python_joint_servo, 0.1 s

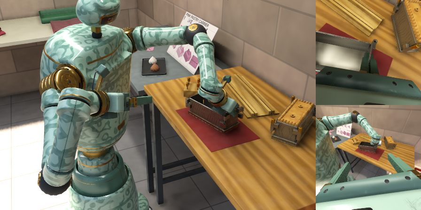R joints 41 46 26 121 -101 122 -73, 375 -279 333, 23 91 -35, 96 -16 22, 110. L joints 112 9 -120 83 -142 113 97, 589 159 81, 31 58 -75, 88 -48 -1, 2. Torso joints 276. Base. Camera 797 -1020 799, -36 79 -50, 92 40 -4
right.servo_j([0.711, 0.807, 0.460, 2.111, -1.754, 2.126, -1.279])
right.gripper.move(0.110)
left.servo_j([1.951, 0.165, -2.092, 1.441, -2.478, 1.974, 1.691])
left.gripper.move(0.002)
torso.move(0.276)
base.move(0.000, 0.000, 0.000)

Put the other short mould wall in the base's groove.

left.servo_j([1.951, 0.172, -2.086, 1.450, -2.481, 1.968, 1.697])
left.gripper.move(0.000)
